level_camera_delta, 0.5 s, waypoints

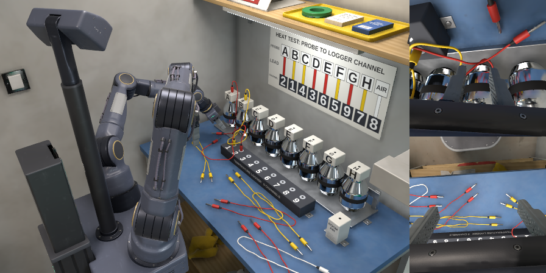R -95 684 1093, 0 100 0, -55 0 83, 110. L 35 924 1550, 52 84 16, -29 0 96, 32. Base. Camera 1030, -3 54 84, 100 5 0

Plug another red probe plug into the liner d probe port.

R500500500500500500500 L485538579499535508500 B500500500
